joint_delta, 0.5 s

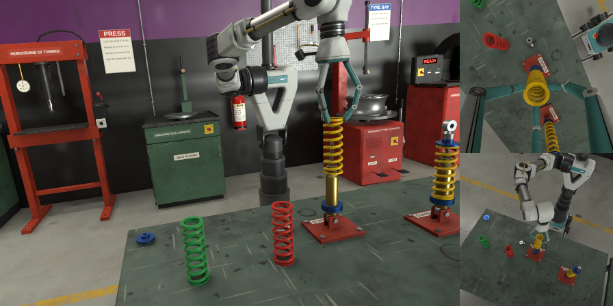R joints 112 22 -94 55 -78 102 93, 671 -104 335, 1 1 -100, -50 87 0, 46, tips 0 -29 199, 26 15 199, -25 15 199. Torso joints 304. Base. Camera 1388 -584 470, -94 24 -25, 27 96 -8

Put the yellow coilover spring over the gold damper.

R450523491553480444524485t500513497i480489493m519488494 B500500500
